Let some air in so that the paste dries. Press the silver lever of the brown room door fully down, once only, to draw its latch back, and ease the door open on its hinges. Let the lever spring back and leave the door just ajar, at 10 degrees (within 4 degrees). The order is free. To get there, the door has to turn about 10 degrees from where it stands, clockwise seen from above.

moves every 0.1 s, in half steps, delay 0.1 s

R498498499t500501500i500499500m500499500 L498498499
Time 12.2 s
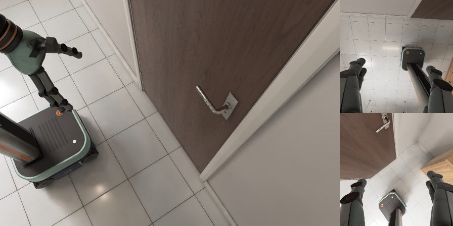C566 R442630327543590498494501400126t500425646i512574647m488574647e397614261 L334660482500600500553500415126t500575645i512426647m488426647e256587487

R511504501504502499500t500509500i500491500m500491500
R530510504508506500500t500512500i500488500m500488500e530530513
R557524512515512502500t500511500i500489500m500489500e541548520
R578536514519520503500t500508499i500490499m500490499e532538518
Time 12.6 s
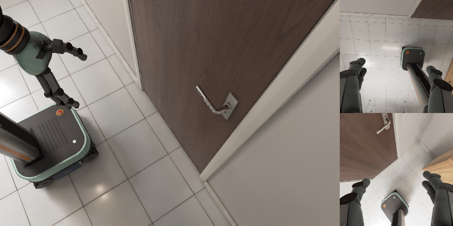C566 R449632328543590501489507401108t500437646i512562647m488562647e402620263 L334660481500600500553500415126t500575645i512426647m488426647e256586487

R590546517524522504500t500506500i500489500m500489500e520522511
R594548512525524502500t500506500i500489500m500489500e515520510
R590546511527522499500t500506500i500488500m500488500e528554521
R592550513529522499500t500507500i500489500m500489500e541586537
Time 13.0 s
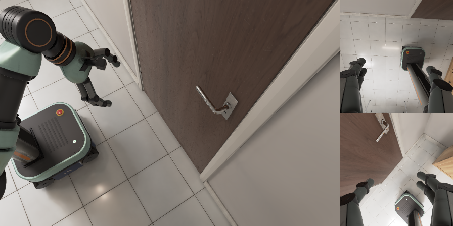C566 R468642332541590511473523407087t500444646i512549647m488549647e407628266 L334660481500600500553500415126t500575645i512426647m488426647e256586487

R592550513529522499500t500508500i500489500m500489500e540590543
R592550513529524499500t500509500i500495500m500495500e533584545
R593552515529524499500t500509500i500496500m500496500e527578549
R589552514526524497500t500509500e524572550
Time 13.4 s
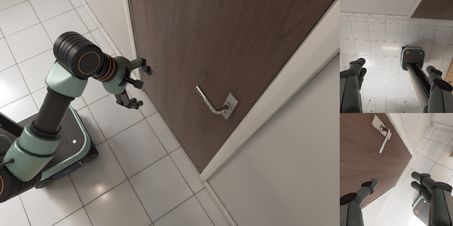C566 R485652334543588521460539417070t500453646i512540647m488540647e413643273 L334660481500600500553500415126t500575645i512426647m488426647e256586487

R589554514526524497500t500501500i500496500m500496500
R589554514526524497500t500513498i500487498m500487498
R589554516528524497500t500503500i500498500m500498500
R589554514528526497500t500514498i500493499m500493499
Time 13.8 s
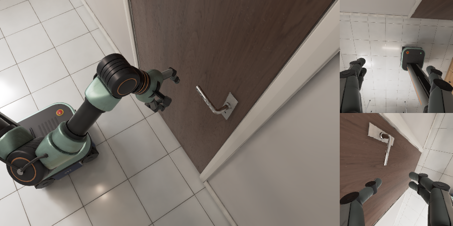C566 R506665338548582531447555436051t500464645i512532646m488532646e419659287 L334660481500600500553500415126t500575645i512426647m488426647e256587487

R589550514526526497500t500497501i500506501m500506501
R585548515524526496500t500496500
R568538513519520495500
R544526509514514496500i500503500m500503500
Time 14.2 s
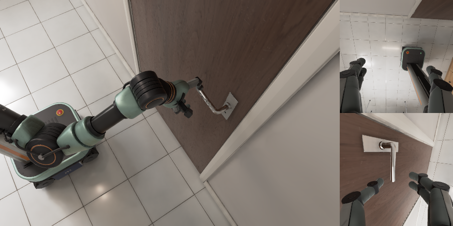C566 R524676341554576535438565456057t500462645i512537647m488537647e423665299 L334660481500600500553500415126t500575645i512426647m488426647e256587487

R522510505508508498500
hold
hold
hold
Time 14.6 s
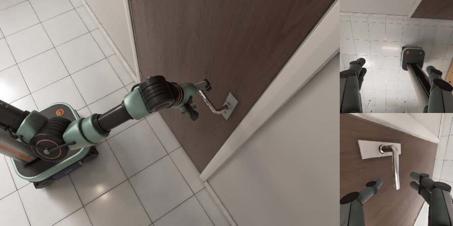C566 R527678341556574536437567460060t500461645i512538647m488538647e423666302 L334660481500600500553500415126t500575645i512426647m488426647e256587487

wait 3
R497496497
R495494497
hold
hold
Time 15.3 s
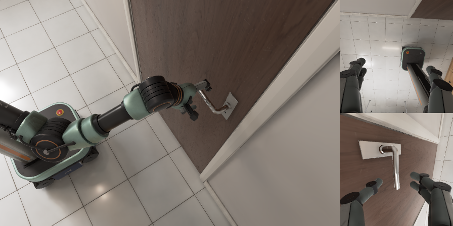C566 R527678341556574536437567460060t500461645i512538647m488538647e423666301 L334660481500600500553500415126t500575645i512426647m488426647e256587487

R500500500
R505510505
R511520510
R518538514
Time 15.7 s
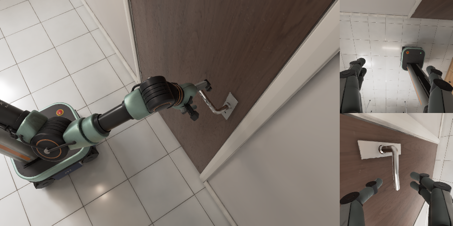C566 R528680342556575536437567460060t500461645i512538647m488538647e424666303 L334660481500600500553500415126t500575645i512426647m488426647e256587487

R524552519
R524562519
R518560514
R510556508
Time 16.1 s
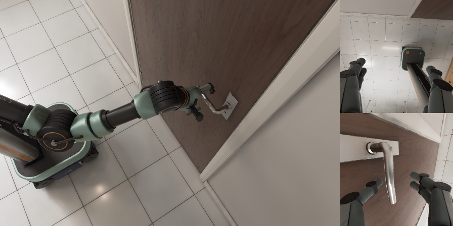C566 R533692346556575536437567460060t500461645i512538647m488538647e425669310 L334660482500600500553500415126t500575645i512426647m488426647e256587487

R505550505498502499500
R503538497492500494500
R504532493487500491500
R506528490482500488500
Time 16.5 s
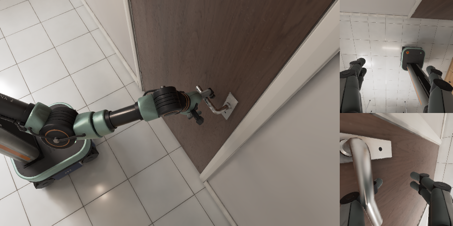C566 R534700346558574534439567458060t500461645i512538647m488538647e424671312 L334660481500600500553500415126t500575645i512426647m488426647e256587487

R505528486482500488500
R508528483482500488500
R509528481482502488500
R509526479483502490500
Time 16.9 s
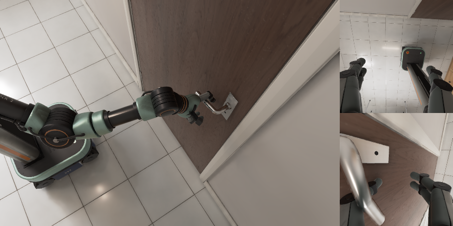C566 R536705343564573524445566449061t500460645i512538647m488538647e422674313 L334660482500600500553500415126t500575645i512426647m488426647e256587487

R510524477483500490500t500501501
R512520476485500492500
R510520477488500493500t500502501
R507516481
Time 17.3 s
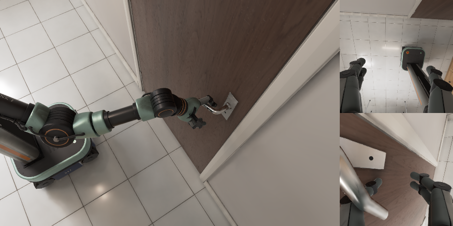C566 R539710340570570516449563442061t500460646i512538647m488538647e421677314 L333660482500600500553500415126t500575645i512426647m488426647e256586487

R506512484
hold
Rt500503500
L501498496
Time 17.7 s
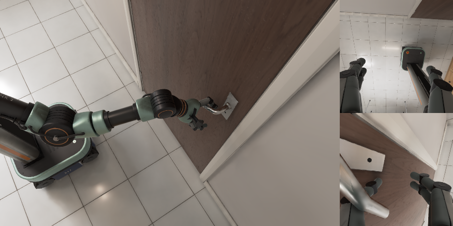C566 R539710339571569514451563440061t500460646i512538647m488538647e420677314 L333660482500600500553500415126t500575645i512426647m488426647e256586487

hold
R501508487503502503500
Rt500503500
Rt500503499
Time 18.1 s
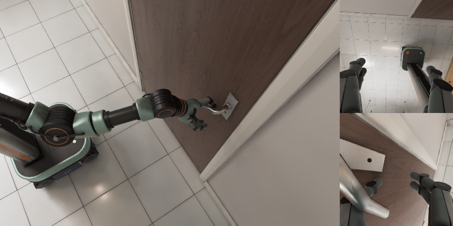C566 R539710339571569514450563440060t500460646i512538647m488538647e420677314 L333661482500600500553500415126t500575645i512426647m488426647e256587487

hold
R498508486
R496508485
R489506482503502503500
R482504480503504503500
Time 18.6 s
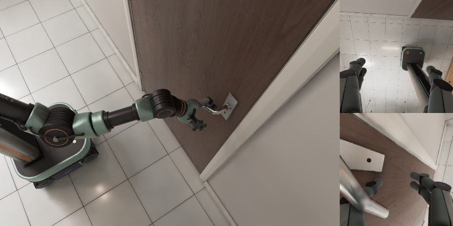C566 R538711338571569513450562440060t500461645i512538647m488538647e420678313 L333661482500600500553500415126t500575645i512426647m488426647e256587487

R473504478502506501500t500502501
R467502476504506501500
R458498476507506504500
R452494482510508506500 L499498496
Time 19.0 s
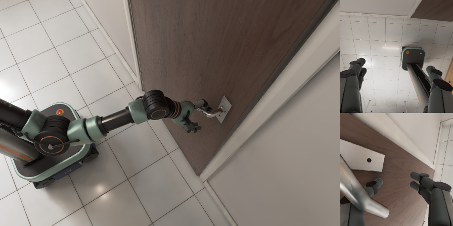C566 R532710336571570511447563443059t500462645i512538647m488538647e415681306 L334660482500600500553500415126t500575645i512426647m488426647e256588487

R449488487514508507500
R448484493519508509500t500501500
R449480497520508511500
R454478500520506511500
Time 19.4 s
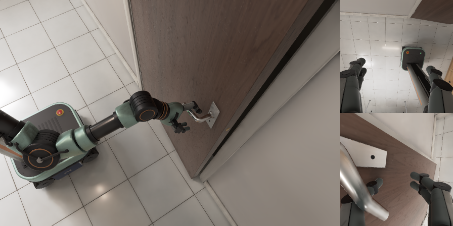C566 R521707335568572514440565453059t500462646i512538647m488538647e410680295 L334660481500600500553500415126t500575645i512426647m488426647e256587487

R459476501522506511500t500499500
R461478500519504509500
R465480499517504508500
R469480500514504507500
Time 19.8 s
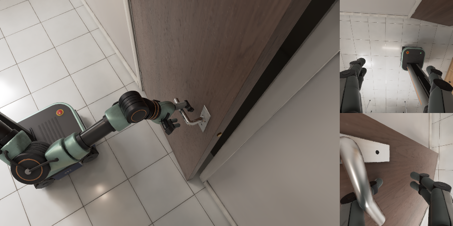C566 R513703335564574521435567464060t500461645i512538647m488538647e407674285 L334660481500600500553500415126t500575645i512426647m488426647e256587487

R475482498512504505500
R479486499510502506500
R483490498507502504500
R487490499507502502500
